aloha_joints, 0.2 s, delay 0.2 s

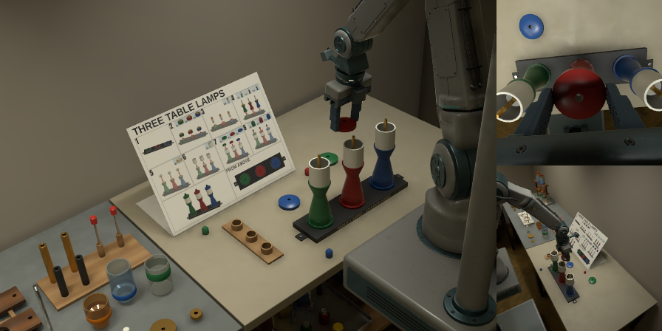R joints 29 19 17 123 -8 33 -6, 476 -98 1032, 10 0 -99, -2 -100 0, 58. Torso joints 606. Base. Camera -512 909 1899, 67 -48 -57, -62 -78 -7
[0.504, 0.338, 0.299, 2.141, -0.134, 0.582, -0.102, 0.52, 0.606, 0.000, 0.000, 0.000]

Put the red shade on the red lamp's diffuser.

[0.530, 0.308, 0.299, 2.220, -0.124, 0.532, -0.129, 0.43, 0.606, 0.000, 0.000, 0.000]
